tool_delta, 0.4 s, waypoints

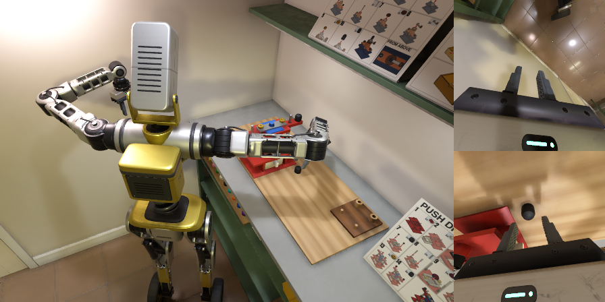R 345 913 950, -24 97 -10, 41 0 -91, 50. L -467 743 1126, -1 100 -1, -59 -1 -81, 32. Base. Camera 987, 0 66 75, 100 0 0

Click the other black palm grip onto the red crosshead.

R510500538500500500500 B500500500
